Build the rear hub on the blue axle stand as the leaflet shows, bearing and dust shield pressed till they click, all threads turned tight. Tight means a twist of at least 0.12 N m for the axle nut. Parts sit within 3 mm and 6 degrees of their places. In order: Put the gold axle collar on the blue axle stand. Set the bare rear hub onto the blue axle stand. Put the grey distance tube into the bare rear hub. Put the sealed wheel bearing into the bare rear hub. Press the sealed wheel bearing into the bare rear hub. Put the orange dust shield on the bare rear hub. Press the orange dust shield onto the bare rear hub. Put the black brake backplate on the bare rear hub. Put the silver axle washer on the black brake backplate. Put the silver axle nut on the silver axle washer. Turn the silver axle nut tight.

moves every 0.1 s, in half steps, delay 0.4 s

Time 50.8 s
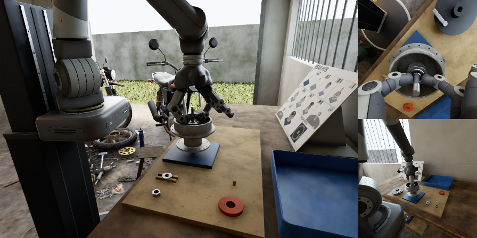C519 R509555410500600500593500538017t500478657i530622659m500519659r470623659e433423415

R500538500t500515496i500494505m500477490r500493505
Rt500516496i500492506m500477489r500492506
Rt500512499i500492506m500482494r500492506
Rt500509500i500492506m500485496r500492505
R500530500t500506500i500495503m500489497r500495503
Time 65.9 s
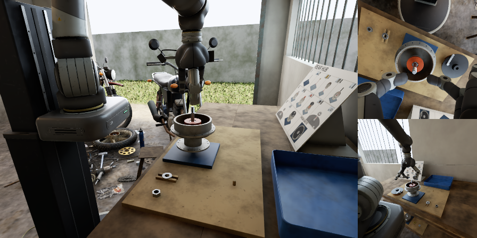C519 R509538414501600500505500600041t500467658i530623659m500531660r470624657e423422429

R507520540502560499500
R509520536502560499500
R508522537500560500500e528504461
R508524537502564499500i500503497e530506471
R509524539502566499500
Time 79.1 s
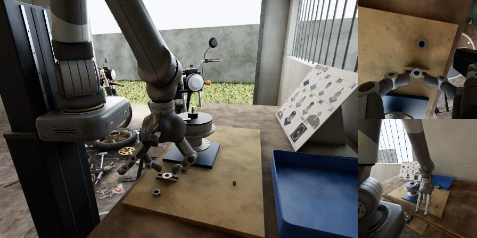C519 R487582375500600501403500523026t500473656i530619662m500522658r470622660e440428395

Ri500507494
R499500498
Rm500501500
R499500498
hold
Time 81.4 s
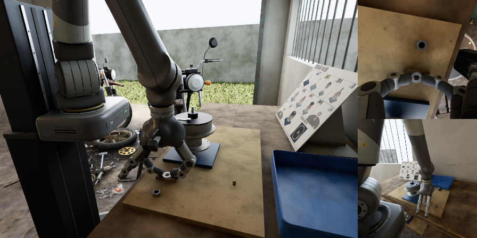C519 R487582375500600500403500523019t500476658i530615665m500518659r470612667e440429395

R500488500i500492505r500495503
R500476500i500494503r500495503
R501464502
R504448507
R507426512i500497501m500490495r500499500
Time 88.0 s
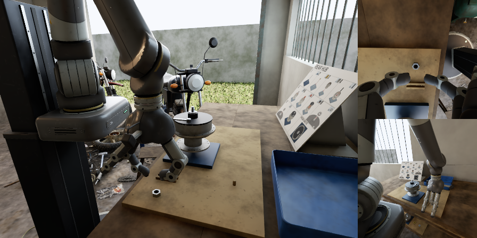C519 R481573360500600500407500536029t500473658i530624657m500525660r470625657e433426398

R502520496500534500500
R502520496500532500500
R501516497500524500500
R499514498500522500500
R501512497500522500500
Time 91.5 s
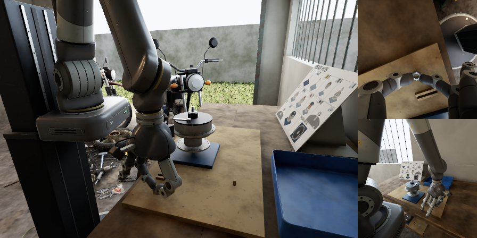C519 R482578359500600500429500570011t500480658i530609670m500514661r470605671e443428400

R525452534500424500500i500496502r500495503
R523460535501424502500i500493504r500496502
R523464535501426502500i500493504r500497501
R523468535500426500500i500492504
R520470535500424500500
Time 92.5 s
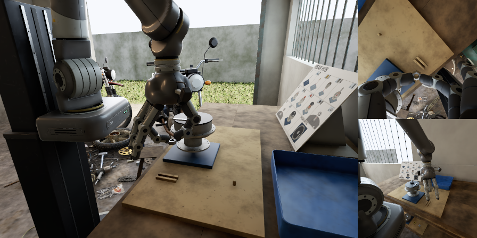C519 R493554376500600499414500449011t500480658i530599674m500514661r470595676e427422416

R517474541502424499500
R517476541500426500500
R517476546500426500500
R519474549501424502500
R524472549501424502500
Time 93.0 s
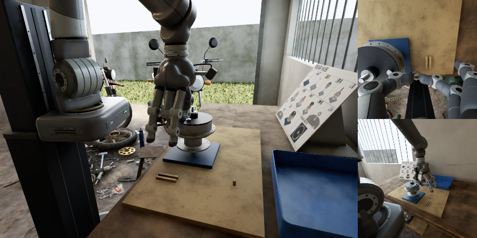C519 R498547387500600500470500404011t500480658i530594676m500514661r470595677e423422420

R529472555502428499500
R530476559502434499500
R527490551500454500500
R522504538501476502500
R511508519
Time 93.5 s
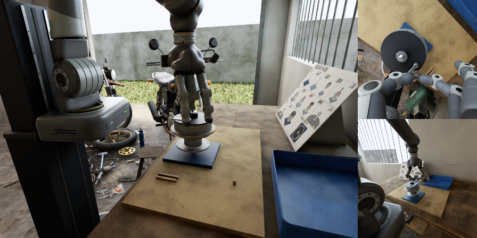C519 R504539401500600500541500409011t500480658i530594676m500514661r470595677e421422422

R501506506
hold
hold
hold
R501504497
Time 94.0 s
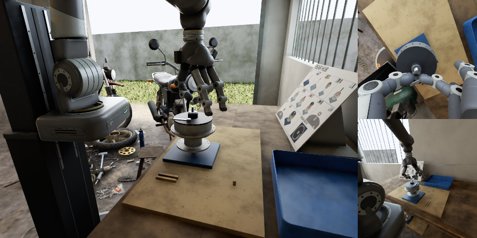C519 R509539410500600500561500421011t500480658i530594676m500514661r470595677e424422422

R501508497
R499512498
R500514500
R500514500
R500514500
R500510500
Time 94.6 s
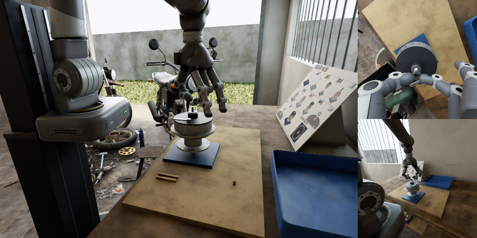C519 R509540409500600500561500421011t500480658i530594676m500514661r470595677e424422422

hold
hold
hold
hold
hold
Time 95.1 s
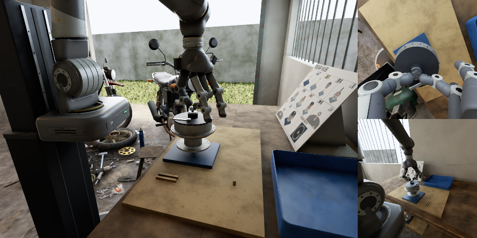C519 R509543409500600500561500421011t500480658i530594676m500514660r470595677e426422421

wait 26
Re499500491
hold
Re499500491
Re498500489
Re498498489
Re500498488
Re499498487
Re499498482
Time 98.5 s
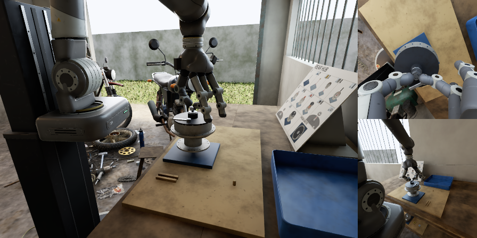C519 R509543409500600500561500421011t500480658i530594676m500514660r470595677e426422421

R502502499499504498500e499498478
R500502500499534498500e498498476
R499504498500574500500e498500476
R499504498500612500500
R497504499500646500500
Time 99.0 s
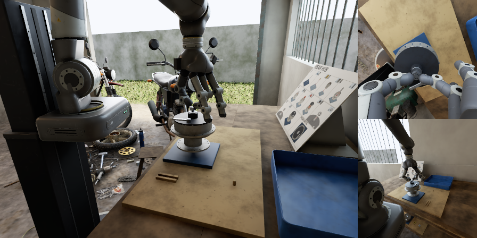C519 R509543409500600500561500421011t500480659i530594676m500514660r470595677e426422421

R497504499500674500500
R496504500501694502500
R496504500503702501500
R497504502501694502500
R497504502500684500500
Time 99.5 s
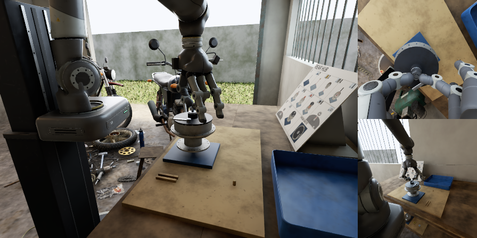C519 R509543409501600500538499407011t500480659i530594676m500514661r470595677e425422419

R497502502500672500500
R499502503500662500500
R499502503500648500500
R499502503500628500500
R501502502500606500500
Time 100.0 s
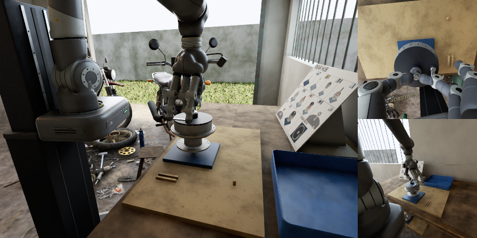C519 R508543410500600500436500423011t500480659i530594676m500514660r470595677e424422417

R498508501501574502500
R496514500501536506500
R494518501501514506500e524502546
R493516500500508504500e519504556
R496510500500508500500e511504570
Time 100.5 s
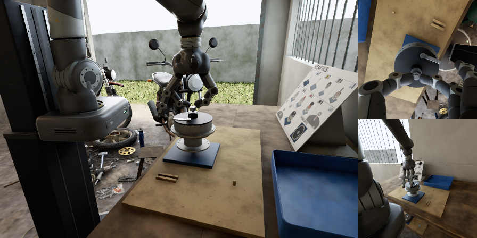C519 R508543410500600500401500517011t500480658i530594676m500514660r470595677e425422419

R497500499498508497500e502506582
R498496501499508494500
R500496500500508496500
R500500500500508500500e503502517
R500500500500506500500
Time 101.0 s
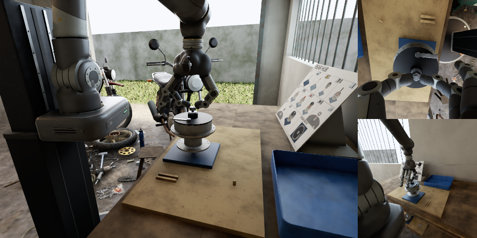C519 R508544410498600500405498530012t500479657i530594676m500515659r470595677e428422429

R500500500498506501500
R500500500500506500500
R500500500500506500500
R500500500500506500500
R500502500501506502500
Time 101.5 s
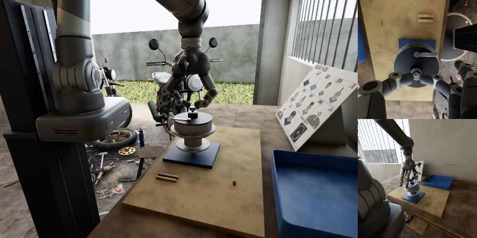C519 R508544410501600500407501536011t500480658i530594676m500514660r470595677e427423437

R500502500500506500500
R500500500500508500500
R500500500500508500500
R500502500500506500500
R500502500500506500500
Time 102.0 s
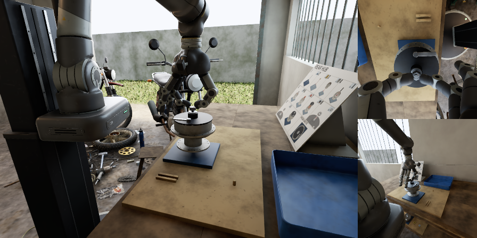C519 R508544410500600500409500542011t500480658i530594676m500514660r470595677e428424438

R500500500500506500500
R500500500500506500500
R500502500500506500500
R500502500500506500500
R500500500500506500500
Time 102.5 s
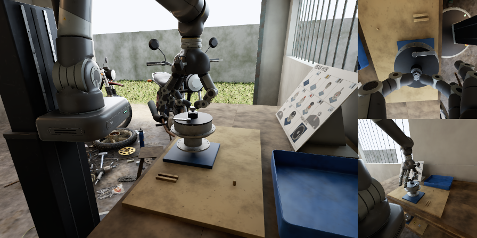C519 R508544410500600500412500548011t500480658i530594676m500514660r470595677e428424440

R500500500500508500500
R500502500500508500500
R500502500500506500500
R500500500500506500500
R500500500500506500500
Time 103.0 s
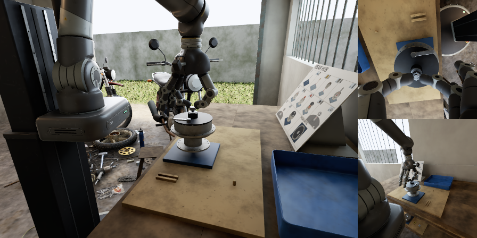C519 R508544410500600500415500553011t500480658i530594676m500514660r470595677e429424442

R500500500500506500500e507504517
R500500500500506500500e508506521
R500500500498506501500e506506518
R500500500500510500500e508508525
R500500500500528500500e520522562
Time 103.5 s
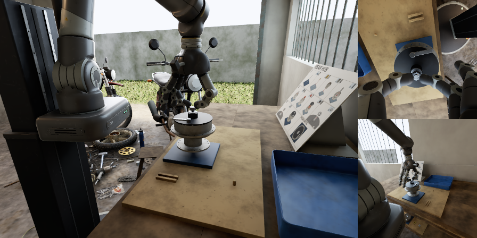C519 R508544410500600500419500558011t500480658i530594676m500514660r470595677e429425445

R500500500500544500500e535542600
R500500500500548500500e545558613
R500502500500550500500e548570611
R500502500498548501500e553580603
R500500500498548501500e557590594
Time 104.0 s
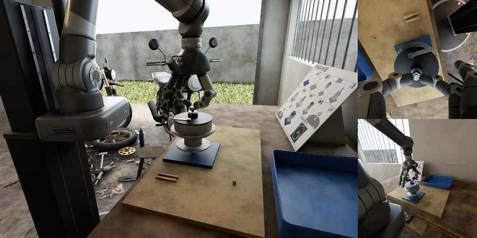C519 R508544410500600500430500571011t500480658i530594676m500514660r470595677e434430459

R500502500500546500500e559600586
R500502500500546500500e564608574
R500500500501546502500e566614561
R500500500501546502500e566620550
R500502500500548500500e565622536
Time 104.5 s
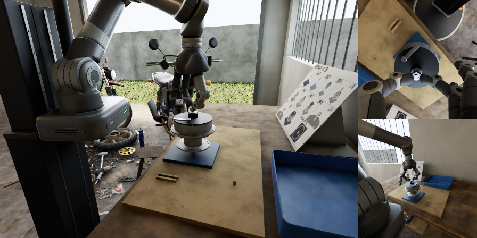C519 R508544411500600500470500595011t500480658i530594676m500514660r470595677e449453487

R500502500500548500500e562620524
R500502500501546502500e561614509
R500502500501532502500e541578499
R500502500500514500500
hold
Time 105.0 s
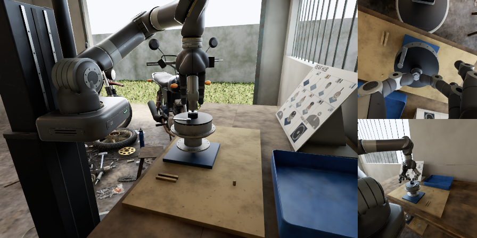C519 R509544411500600500514500599011t500480658i530594676m500514660r470595677e466486499

hold
Rt500507497m500490495
Rt500502499m500497499e505504497
Rt500499500m500501500e506510499
Rt500497500m500503500
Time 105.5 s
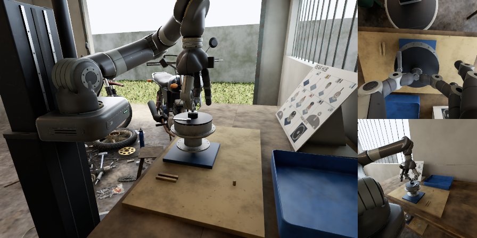C519 R509544411500600499534501594011t500480658i530594676m500514660r470595677e472497500

Rt500496500m500504500
Rt500495500m500505500
Rt500497500i500507497m500504500r500507497
Rt500501500i500515492m500503500r500517491
R499498498500488500500i500521488r500521487e501496497
R499498498500454500500i500517490r500519487e493482500
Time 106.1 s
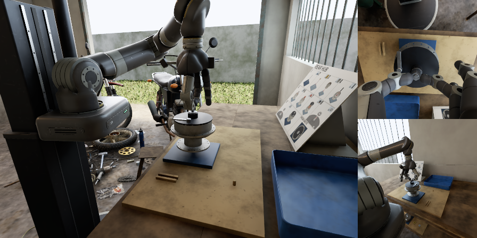C519 R509544411500600500533500594017t500477658i530594676m500517660r470595677e472498500

R499498498500424500500i500512492r500513490
R497500499500408500500i500510493r500509493
R497500499500398500500i500507494r500505495
R497498499500396500500i500505496r500503497
R500498500500396500500e453412483
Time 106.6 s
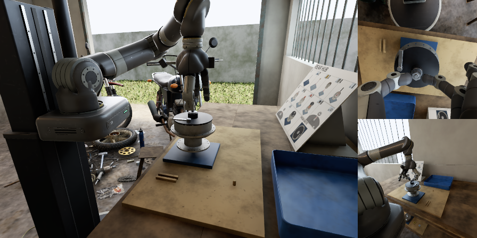C519 R509544410500600500510500600021t500477658i530616664m500520660r470617663e470493499

R499500498500396500500i500501499
R499500498499396498500r500503497
R499500498499396498500r500503497
R499498498498396501500r500503497
R500498500498396501500r500503497e451418448
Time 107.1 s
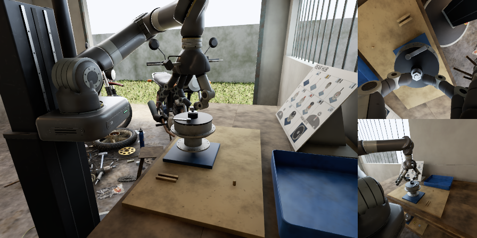C519 R508544410500600501422499563020t500477658i530625657m500520660r470620661e459470495

R500500500500396500500r500506495
R499500498501396497500
R502500499499396498500r500505496
R502498499498396501500r500503497
R502498499500396500500e458440409
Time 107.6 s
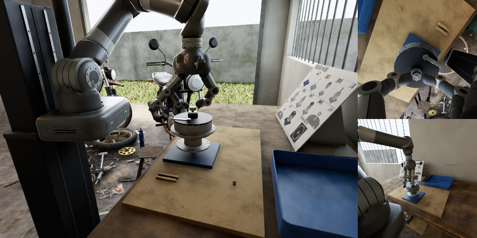C519 R508544410499600500406500467020t500477658i530624657m500520660r470618663e446447481

R502500499500396500500
R499500498500396500500
R501500502500396500500
R501500502500396500500e471468399
R500498500500396500500
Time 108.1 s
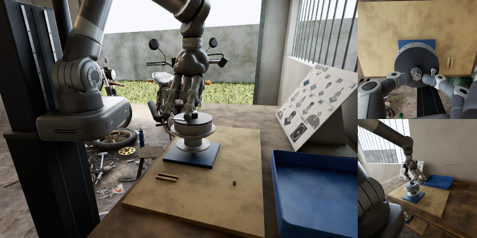C519 R509544410500600500480500402020t500477658i530624657m500520660r470624657e435430458

R500500500500396500500
R501500502500398500500
R501500502500400500500
R500500500500402500500
R498500501500404500500
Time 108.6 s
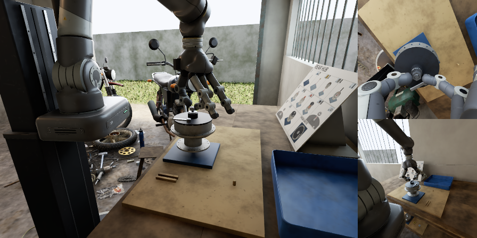C519 R509544410500600500573500432020t500477658i530624657m500520660r470625657e427422431

R498500501500406500500
R498500501500406500500
R498498501500406500500
R498498501500406500500
R498500501498406501500
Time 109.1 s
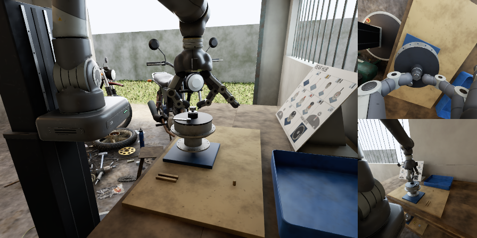C519 R509544410500600500598500521020t500477658i530624657m500520660r470625657e426422424

R500500500500410500500
R500500500500414500500
R498500501500412500500
R497500499500408500500
R497500499500408500500
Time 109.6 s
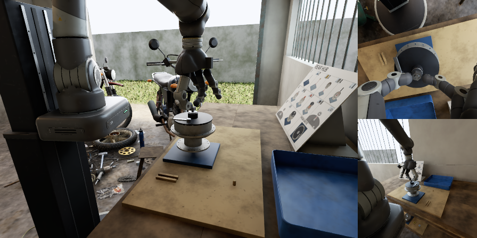C519 R509544410500600500543500590020t500477658i530624657m500520660r470625657e426422424

R498500501500412500500
R500498500500420500500
R499498498500450500500
R499500498500482500500
hold
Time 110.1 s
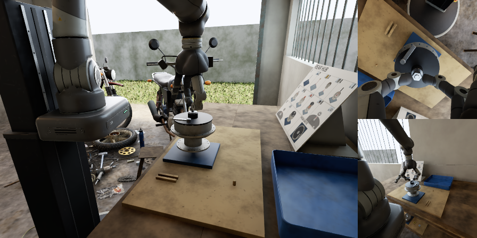C519 R508544410500600500459500591020t500477658i530624657m500520660r470625657e426422425

hold
Rt500504500m500496500
Rt500505500m500495500
Rt500505500m500495500
Rt500504500m500495500
